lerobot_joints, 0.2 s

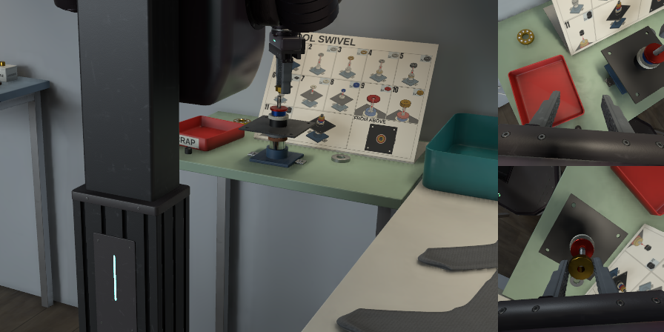R joints 123 7 -129 93 -54 31 -132, 496 -29 178, 0 0 -100, 80 60 0, 35. L joints 107 61 -116 124 -47 -13 -68, 489 152 161, 43 -31 -85, -59 -81 0, 60. Torso joints 734. Base. Camera -1122 -642 560, 87 37 -32, 40 -92 3
{"right_j1.pos": 123.0, "right_j2.pos": 7.1, "right_j3.pos": -129.3, "right_j4.pos": 93.1, "right_j5.pos": -53.7, "right_j6.pos": 30.7, "right_j7.pos": -132.1, "right_grip.pos": 32, "left_j1.pos": 107.1, "left_j2.pos": 60.7, "left_j3.pos": -116.1, "left_j4.pos": 124.0, "left_j5.pos": -47.2, "left_j6.pos": -12.6, "left_j7.pos": -67.7, "left_grip.pos": 54, "t1.pos": 734.2, "forward.pos": 0.0, "left.pos": 0.0, "turn_left.pos": 0.0}

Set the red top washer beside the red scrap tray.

{"right_j1.pos": 121.4, "right_j2.pos": 12.4, "right_j3.pos": -129.4, "right_j4.pos": 92.9, "right_j5.pos": -56.8, "right_j6.pos": 28.9, "right_j7.pos": -131.3, "right_grip.pos": 22, "left_j1.pos": 107.7, "left_j2.pos": 51.3, "left_j3.pos": -114.9, "left_j4.pos": 124.1, "left_j5.pos": -48.4, "left_j6.pos": -15.0, "left_j7.pos": -58.2, "left_grip.pos": 54, "t1.pos": 734.4, "forward.pos": 0.0, "left.pos": 0.0, "turn_left.pos": 0.0}
